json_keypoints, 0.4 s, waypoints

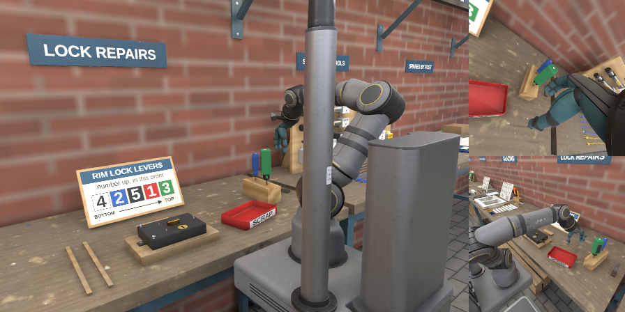R 400 -210 1141, 0 1 -100, 90 -43 0, 62, tips 12 2 105, 20 77 105, 5 77 105. Base. Camera -425 610 1352, 79 -58 -20, -60 -80 -3
{"arm": {"points": [400.0, -210.3, 1261.4, 363.0, -192.1, 1141.5, 437.0, -227.1, 1141.3], "thumb": [12.4, 2.1, 104.9], "index": [19.6, 76.5, 105.5], "middle": [5.1, 76.5, 105.5]}, "base": [0.0, 0.0, 0.000]}

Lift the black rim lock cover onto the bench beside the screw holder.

{"arm": {"points": [397.6, -206.1, 1262.9, 360.7, -188.1, 1142.9, 435.0, -223.2, 1142.9], "thumb": [12.5, 1.9, 104.9], "index": [19.5, 76.7, 105.5], "middle": [5.9, 76.4, 105.5]}, "base": [-38.2, 54.3, 0.119]}
